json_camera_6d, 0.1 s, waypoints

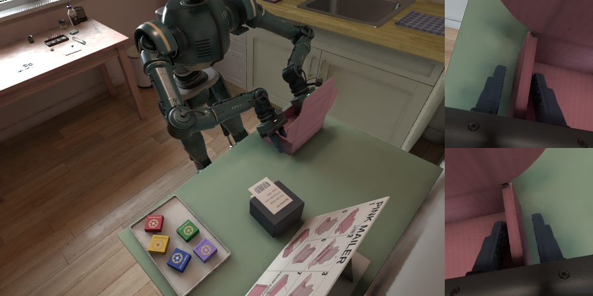R 230 -5 1051, 50 84 19, -71 53 -47, 32. L 378 -117 1147, 50 84 19, -72 53 -45, 32. Base. Camera 783, -7 -70 -71
{"right": {"position": [0.230, -0.005, 1.051], "rotation": [0.496, -0.098, -0.863, -0.709, 0.528, -0.467], "gripper": 0.032}, "left": {"position": [0.378, -0.117, 1.147], "rotation": [0.482, -0.088, -0.872, -0.718, 0.531, -0.450], "gripper": 0.032}, "base": [0.000, 0.000, 0.000]}

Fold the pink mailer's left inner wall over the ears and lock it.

{"right": {"position": [0.229, 0.005, 1.058], "rotation": [0.511, -0.141, -0.848, -0.712, 0.483, -0.509], "gripper": 0.032}, "left": {"position": [0.379, -0.111, 1.156], "rotation": [0.442, -0.086, -0.893, -0.719, 0.560, -0.411], "gripper": 0.032}, "base": [0.000, 0.000, 0.001]}
